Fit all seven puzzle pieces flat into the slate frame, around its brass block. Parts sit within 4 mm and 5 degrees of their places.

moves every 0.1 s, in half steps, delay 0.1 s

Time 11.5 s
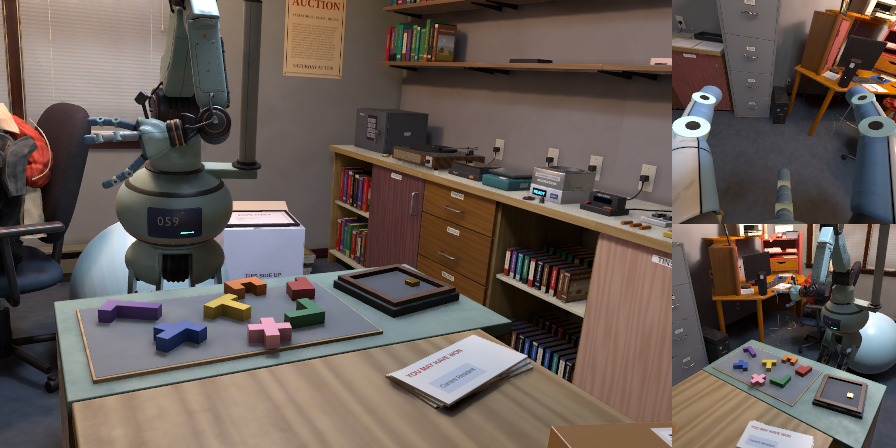C514 R375546562407522471480534592142t500418647i571541647m429541647e413454613

hold
B504502500
B514507500
B527513500
B538518501
B547522501
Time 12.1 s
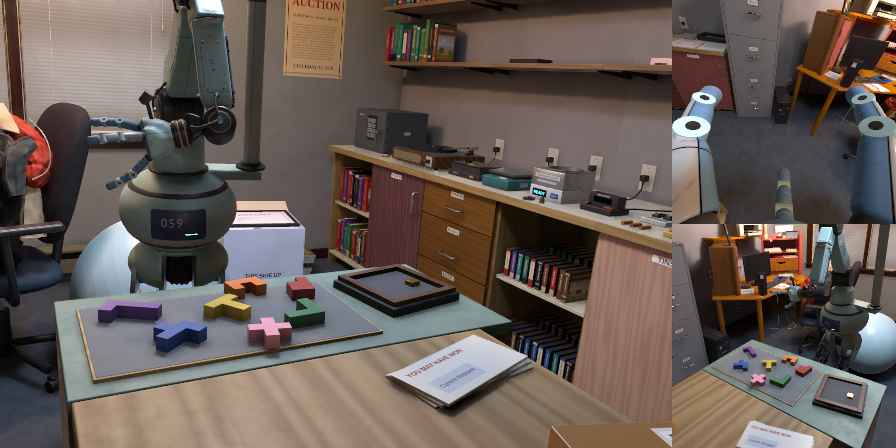C514 R380545555407523471480535592142t500418647i571541647m429541647e417454609

B551524500
B552525500
B548524501
B541520501
B531515500
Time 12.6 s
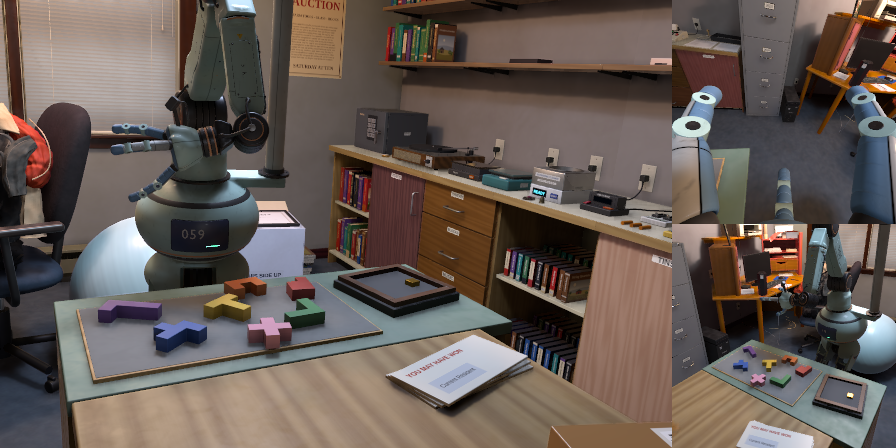C514 R401546531407522471480534592142t500418647i571541647m429541647e437454586

B519509500
hold
hold
R492508507498508494500t500502500i498499500m502499500 B500500500
R490522508495516487500t500512500i490494500m510494500
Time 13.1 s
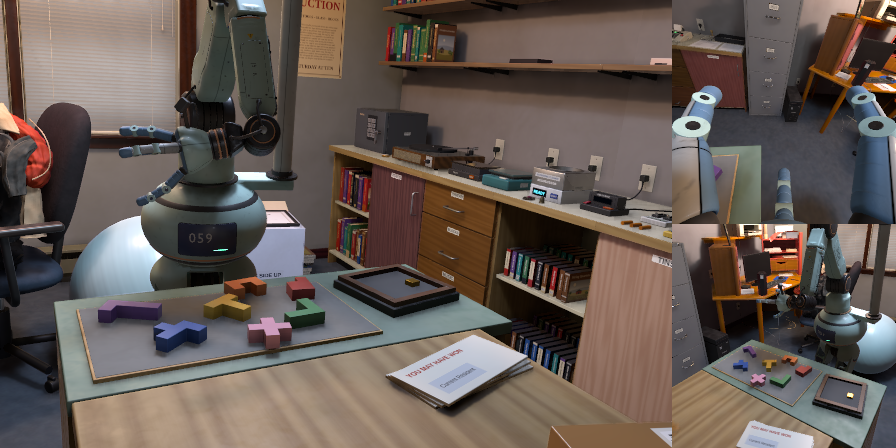C514 R405546526407523472481534592142t500418647i571541647m429541647e444454578

R490538508492528479500i490494500m510494500
R488550513488538470500t500510499i491495499m509495499
R489558515484544465500t500507499i491495499m509495499
R494562513482548464500t500506500i490495500m510495500
R505562507479550463500t500506500i489494500m511494500
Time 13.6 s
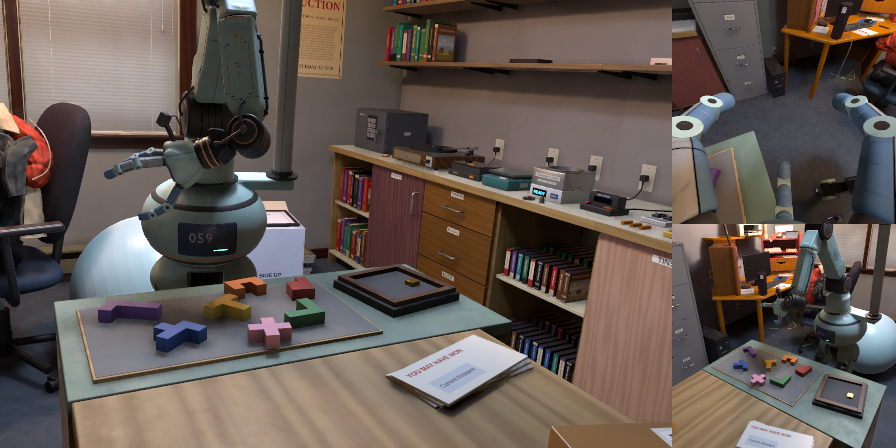C514 R403559530410544499521544587115t500433646i556532646m444532646e442456573

R511560500477550464500t500506500i489494500m511494500
R516556492476550464500t500507500i490494500m510494500
R519552482476550464500t500508500i490494500m510494500
R522546472474550465500t500508500i490494500m510494500
R523542465471552468500t500509500i490494500m510494500
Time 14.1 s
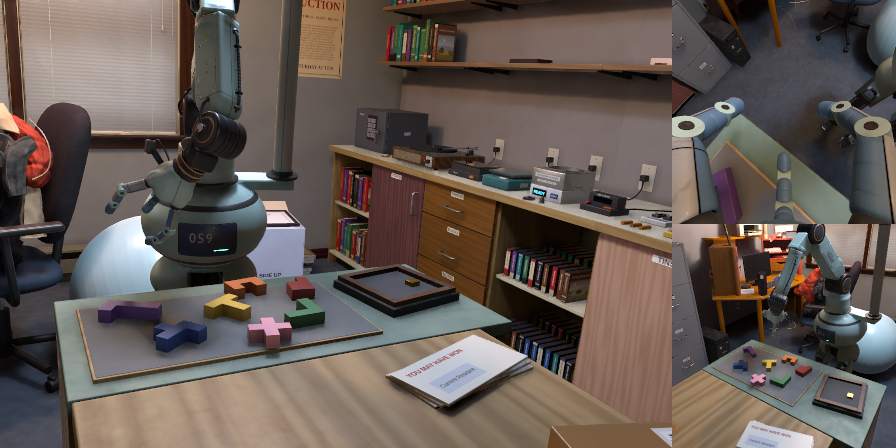C514 R408576529436573524572545553084t500444646i541524647m459524647e436460566

R522538457471550470500t500509500i496497500m504497500
R523534448471550470500t500511500i496497500m504497500
R519526439470550471500t500512500i497498500m503498500
R514520430468552472500t500502500i495498499m505498499
R509514424468552474500t500508498i485492496m515492496
